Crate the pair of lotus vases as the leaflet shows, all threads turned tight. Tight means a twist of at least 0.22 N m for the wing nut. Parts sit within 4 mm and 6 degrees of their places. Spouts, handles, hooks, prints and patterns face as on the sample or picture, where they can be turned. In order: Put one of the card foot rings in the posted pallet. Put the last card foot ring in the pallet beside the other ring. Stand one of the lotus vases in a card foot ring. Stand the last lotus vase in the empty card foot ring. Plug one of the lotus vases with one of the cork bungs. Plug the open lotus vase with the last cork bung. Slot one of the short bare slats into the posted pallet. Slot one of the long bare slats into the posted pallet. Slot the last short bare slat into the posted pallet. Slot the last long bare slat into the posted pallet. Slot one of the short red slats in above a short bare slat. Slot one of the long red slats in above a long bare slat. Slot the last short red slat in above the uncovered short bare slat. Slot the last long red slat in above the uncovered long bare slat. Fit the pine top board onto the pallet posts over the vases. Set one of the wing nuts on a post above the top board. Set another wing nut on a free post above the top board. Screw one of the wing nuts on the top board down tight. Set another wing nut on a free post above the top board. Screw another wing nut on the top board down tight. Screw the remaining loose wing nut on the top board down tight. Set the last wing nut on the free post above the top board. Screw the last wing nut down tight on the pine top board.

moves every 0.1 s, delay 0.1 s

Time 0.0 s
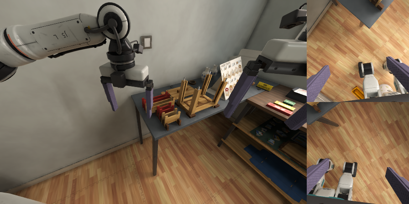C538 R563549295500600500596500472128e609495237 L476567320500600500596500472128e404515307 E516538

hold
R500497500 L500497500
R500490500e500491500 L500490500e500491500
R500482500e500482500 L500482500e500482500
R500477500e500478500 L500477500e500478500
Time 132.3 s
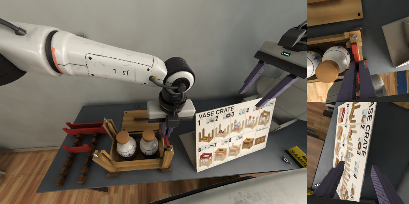C546 R585565317500600500474500597061e628524262 L508597298500600501600500507007e436511286 E488546

L500505500
hold
hold
L500501500500500500511
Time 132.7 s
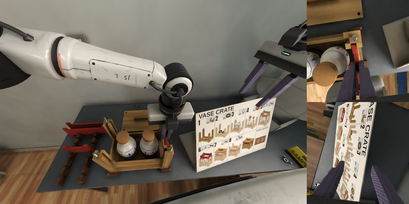C546 R585564317500600500474500597061e628524262 L508599298500600501600500507007e436511287 E488546

hold
hold
L500500500
L500492500
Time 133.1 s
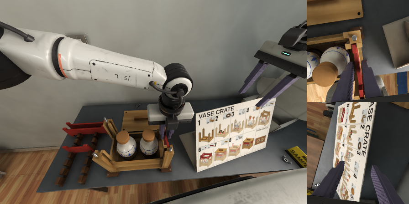C546 R585564317500600500474500597061e628524262 L508599298500600500600500507018e436512287 E488546

L500480500
L500469500
L500460500500499500500
L494461502500495500504
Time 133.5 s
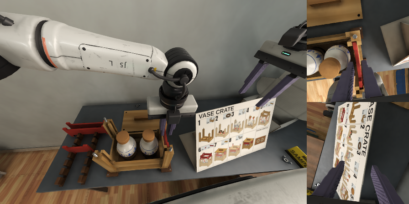C546 R585564317500600500474500597061e628524262 L508586298500600501600500507018e435506285 E488546

L483468505500489500500
L469479510500486500500
L457492513499485500500e463493491
L451501515499484500500e459497489
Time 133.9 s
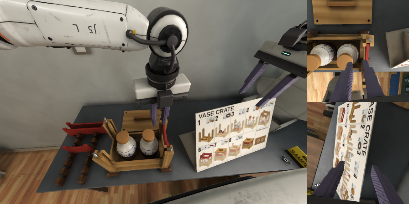C546 R585564317500600500474500597061e628524262 L496577302500600501597500526022e423501281 E488546

L449502515500484500500e459500488
L449502515500484500500e461502487
L449502515500484501500
L449502515500485501500
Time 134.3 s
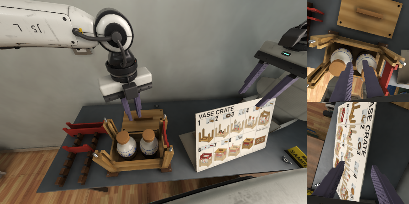C546 R585565317500600500474500597061e628524262 L473578308501600501587499549022e406502275 E488546

L450502515500485500500
L450503515499484500500
L449502515500484501500e476504483
L449502515500484501500e478503483
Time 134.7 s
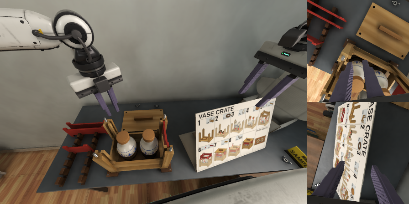C546 R585565317500600500474500597061e628524262 L451579315501600500573499568022e392505268 E488546

L450501516500484501500e480505485
L450502516500485501500e483506487
L450502515500485501500e485506487
L450502515500484500500e487506489
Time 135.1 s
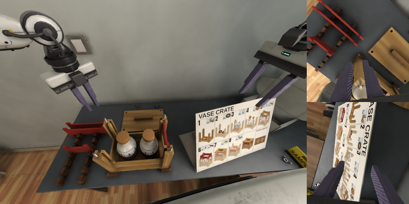C546 R585565317500600500474500597061e628524262 L429579322500600500555500584022e384507261 E488546

L450504515500484500500
L453510514500483501500
L459519512500482501500
L470530510500482501500
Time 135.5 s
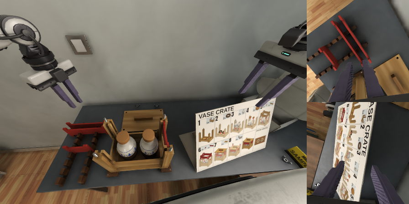C546 R585565317500600500474500597061e628524262 L408584328501600499531500595022e380512259 E488546

L480541507501482501500
L489548503501483500500
L496551501501484500500e499517505
L500550501500486500500
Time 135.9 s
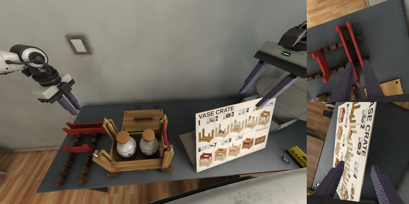C546 R585565317500600500474500597061e628524262 L402604330500600500505500600022e379520261 E488546

L501545501500489500500
L500538500501493500500
L500528499501497500500
L500516500
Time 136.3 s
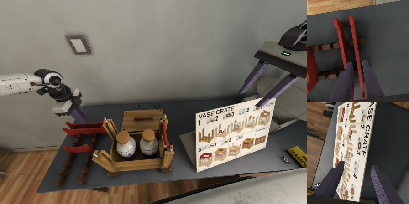C546 R585564317500600500474500597061e628524262 L402621330500600500493500600022e380527263 E488546

L500506500
L501501500
hold
hold
hold
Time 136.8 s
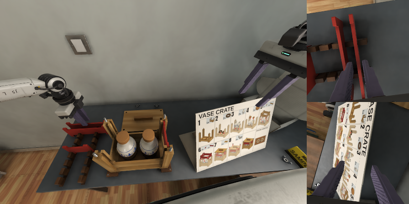C546 R585564317500600500474500597061e628524262 L403623330500600500493500600022e380528264 E488546

L499506500
L498513501
L498516500
L499513500
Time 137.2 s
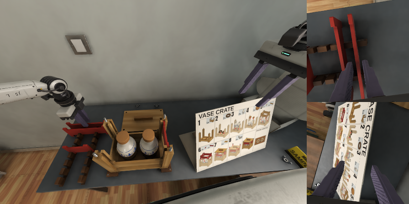C546 R585564317500600500474500597061e628524262 L402627330500600500493500600022e380530264 E488546

L500507500
hold
hold
L500500500500500500478
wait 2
